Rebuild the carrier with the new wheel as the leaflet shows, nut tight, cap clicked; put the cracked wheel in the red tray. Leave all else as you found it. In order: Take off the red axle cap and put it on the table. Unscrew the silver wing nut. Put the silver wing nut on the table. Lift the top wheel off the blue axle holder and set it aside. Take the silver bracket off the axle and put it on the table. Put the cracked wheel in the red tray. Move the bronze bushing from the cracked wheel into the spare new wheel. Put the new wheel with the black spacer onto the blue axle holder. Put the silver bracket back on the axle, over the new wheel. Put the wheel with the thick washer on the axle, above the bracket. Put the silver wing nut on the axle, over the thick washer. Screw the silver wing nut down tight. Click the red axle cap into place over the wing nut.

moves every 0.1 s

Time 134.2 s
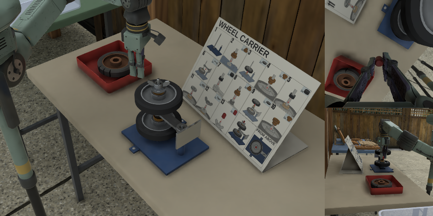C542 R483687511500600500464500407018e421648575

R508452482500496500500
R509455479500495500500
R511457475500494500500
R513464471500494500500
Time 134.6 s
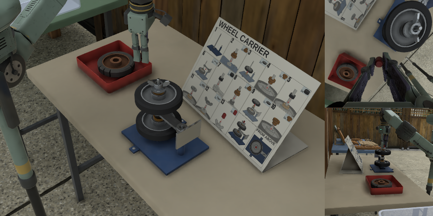C542 R487667502500600500471500404017e427635565

R515473468500493500500
R517485463500491499500e525488469
R518494460500491499500e532502470
R516500466500492499500e527506475
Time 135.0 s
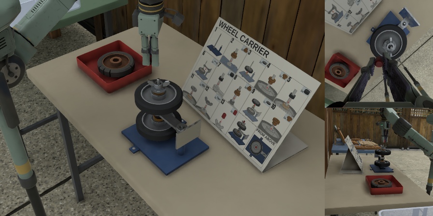C542 R495661485500600500483500401017e438631551

R513503474500494500500
R508505482500496500500
R506506487500497499500
R504504493
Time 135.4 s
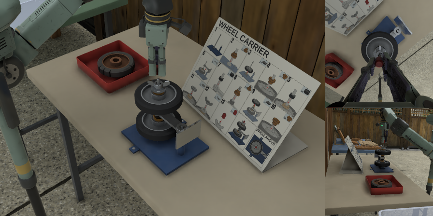C542 R498664478500600500489500401017e444631544

hold
hold
hold
R500505500
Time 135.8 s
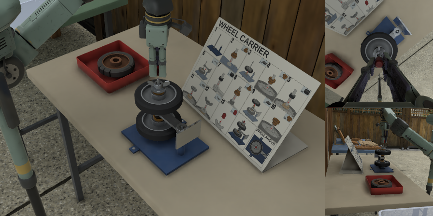C542 R498664478500600500489500401017e444631544

R500509499
R500511500
R500513500
R500513500
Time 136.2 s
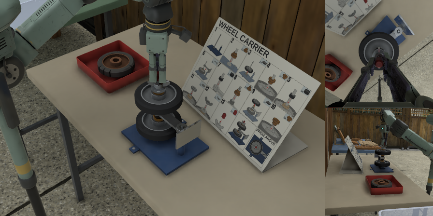C542 R498669477500600500489500401017e444633545

R500511500
R500509500
R500508500
R500508500
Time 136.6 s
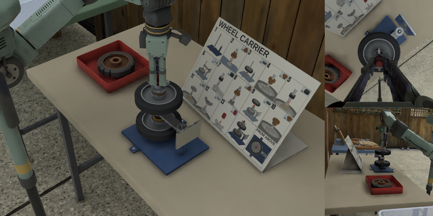C542 R498671477501600500490500401017e445634546

hold
hold
R500506500
R500503500
R500501500
R500499500
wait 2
R500498500499500500518
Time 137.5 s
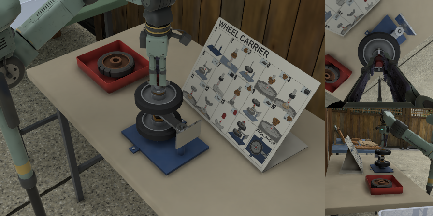C542 R498671477500600500489500401017e445634546

hold
hold
hold
hold
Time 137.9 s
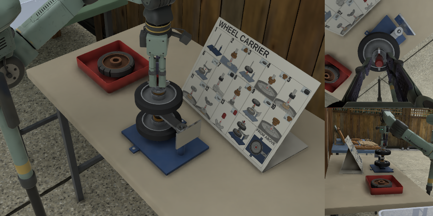C542 R498670477500600499489499401036e444634546

hold
R500496500500500500540
R500489500500500500540
R496479500500500500540
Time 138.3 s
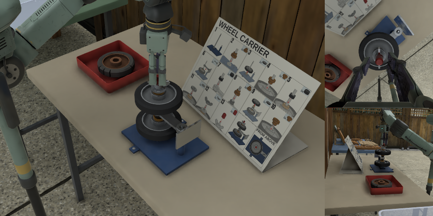C542 R498667477500600499489499401048e444633545

R490469502501500500536
R479468504
R465476506
R463484507
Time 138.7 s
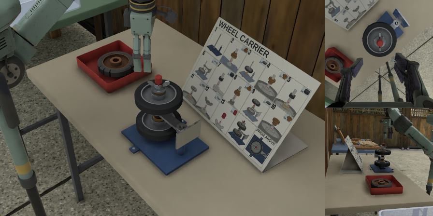C542 R487655480501600500489500401080e438627547

R472490506
R484495503
hold
hold
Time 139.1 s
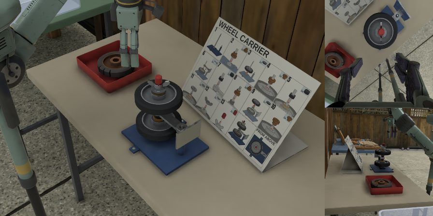C542 R481653481501600500490500401080e434625550

hold
hold
hold
hold
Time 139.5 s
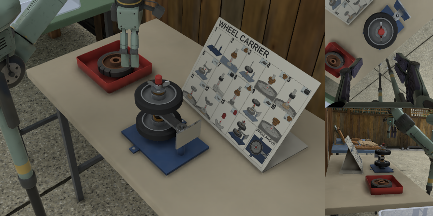C542 R481653481500600500490500401080e434625550

hold
hold
hold
hold
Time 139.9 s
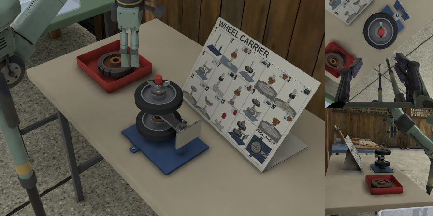C542 R481653481500600500490500401080e434625550

done
